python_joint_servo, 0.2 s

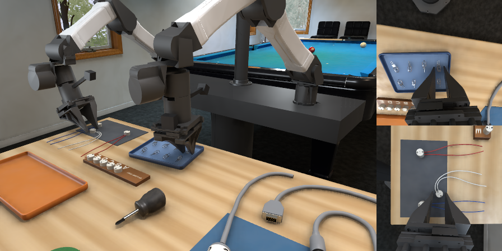R joints 8 58 62 57 64 98, 542 -119 18, -2 44 -90, 100 1 -1, 29. L joints 12 50 70 61 91 31, 467 192 16, -2 1 -100, -33 95 2, 20. Camera 930 628 315, -68 -64 -35, -68 73 -2
right.servo_j([0.135, 1.019, 1.085, 0.990, 1.116, 1.709])
right.gripper.move(0.029)
left.servo_j([0.210, 0.867, 1.229, 1.065, 1.582, 0.542])
left.gripper.move(0.020)

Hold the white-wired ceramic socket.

right.servo_j([0.135, 1.019, 1.085, 0.990, 1.120, 1.709])
left.servo_j([0.210, 0.866, 1.222, 1.074, 1.588, 0.542])
